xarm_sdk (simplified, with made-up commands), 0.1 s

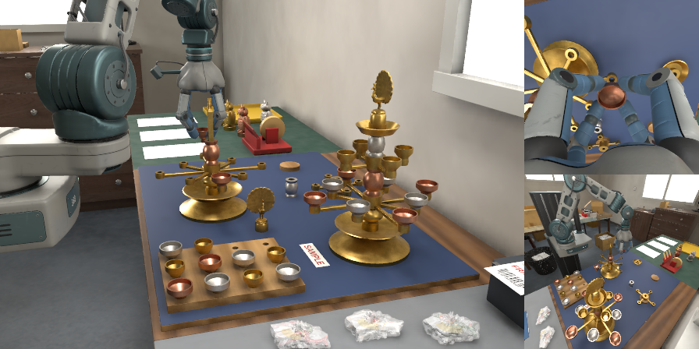R 445 276 168, 0 0 -100, 83 56 0, 32, tips 0 -26 157, 26 0 157, 0 26 157, -26 0 156. Base. Camera 270 -872 460, 25 91 -33, 96 -27 0
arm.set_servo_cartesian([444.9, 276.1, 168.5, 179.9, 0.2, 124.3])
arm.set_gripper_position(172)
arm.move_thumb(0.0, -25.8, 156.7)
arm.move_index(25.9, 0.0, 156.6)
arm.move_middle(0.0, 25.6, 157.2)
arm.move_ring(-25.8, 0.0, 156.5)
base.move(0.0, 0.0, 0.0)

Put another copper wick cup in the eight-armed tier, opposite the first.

arm.set_servo_cartesian([445.8, 275.6, 168.4, 179.9, 0.1, 124.3])
arm.set_gripper_position(93)
arm.move_thumb(0.0, -19.6, 154.5)
arm.move_index(15.9, -1.0, 152.6)
arm.move_middle(0.0, 13.9, 152.7)
arm.move_ring(-16.8, -1.0, 152.5)
base.move(0.1, 0.0, 0.0)
